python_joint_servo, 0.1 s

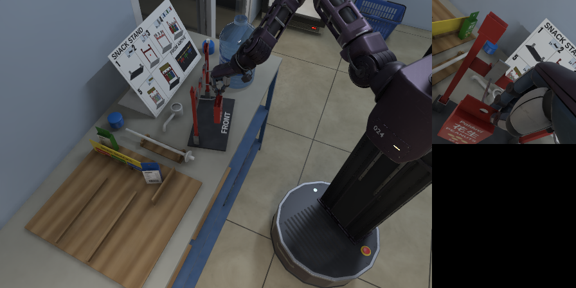R joints 10 114 -29 125 53 -52 98, 394 -440 232, 10 2 -99, 69 -72 5, 0, tips 13 33 104, 21 43 105, 6 44 105, -9 36 47, -18 35 43. Torso joints 675. Base. Camera 761 183 962, -28 -50 -82, -87 49 0
arm.servo_j([0.166, 1.989, -0.508, 2.177, 0.929, -0.915, 1.718])
arm.gripper.move(0.000)
arm.move_thumb(0.013, 0.033, 0.104)
arm.move_index(0.021, 0.043, 0.105)
arm.move_middle(0.006, 0.044, 0.105)
arm.move_ring(-0.009, 0.036, 0.047)
arm.move_little(-0.018, 0.035, 0.043)
torso.move(0.675)
base.move(0.000, 0.000, 0.000)

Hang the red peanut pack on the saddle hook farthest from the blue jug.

arm.servo_j([0.148, 1.966, -0.491, 2.160, 0.911, -0.925, 1.715])
arm.move_thumb(0.016, 0.046, 0.099)
arm.move_index(0.018, 0.035, 0.103)
arm.move_middle(0.005, 0.039, 0.102)
arm.move_ring(-0.009, 0.035, 0.047)
